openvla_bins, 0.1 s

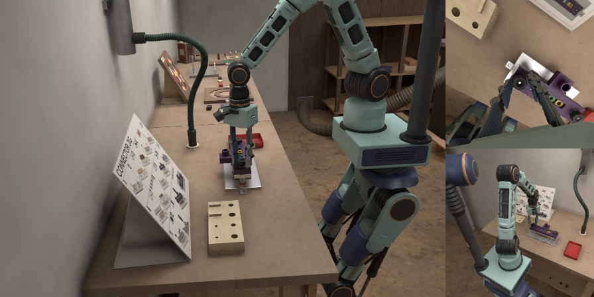R 62 33 1261, 5 92 40, -77 -21 60, 40. Base. Camera 1503, -5 -91 -40

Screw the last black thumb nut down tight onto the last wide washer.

128 128 128 127 92 112 75 128 128 128
